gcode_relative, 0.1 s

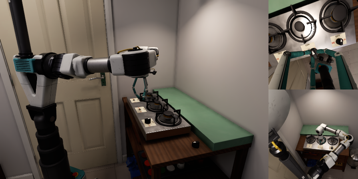R 357 -494 963, 0 1 -100, -98 21 0, 22, tips 0 -15 198, 17 11 199, -15 6 198. Base. Camera -526 -797 1335, 88 36 -32, 37 -93 -3

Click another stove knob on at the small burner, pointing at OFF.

G91 G1 X3.0 Y2.1 Z-13.4 A0.2 B-0.3 C-1.9 S7.1
